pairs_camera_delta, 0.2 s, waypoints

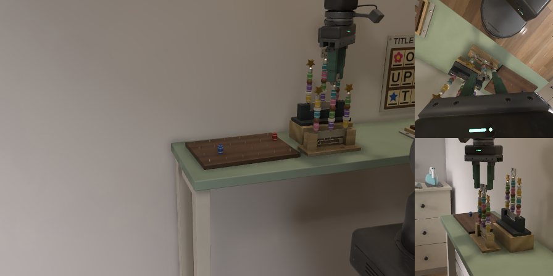R 312 -153 1129, 1 95 32, -58 27 -77, 38. Camera 1262, -1 -95 -33

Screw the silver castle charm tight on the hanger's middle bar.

position x=+0 y=+0 z=+0 rotation rx=-0.3 ry=-25.5 rz=-8.8
